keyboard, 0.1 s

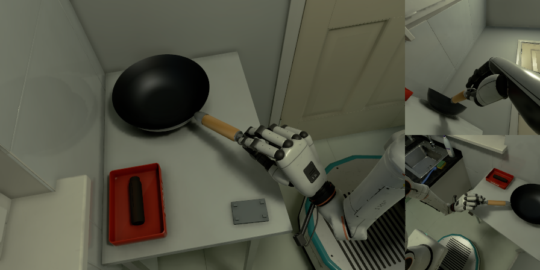R 60 680 411, -70 25 66, -17 -97 19, 5, tips 22 52 177, 34 79 178, 9 77 178, -14 57 94, -30 56 84. Base. Camera 1611, -7 84 54, 100 8 0

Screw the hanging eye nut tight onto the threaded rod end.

> r1 k7 e2 j6 x4 thumb 0 -1 0 index 0 -1 0
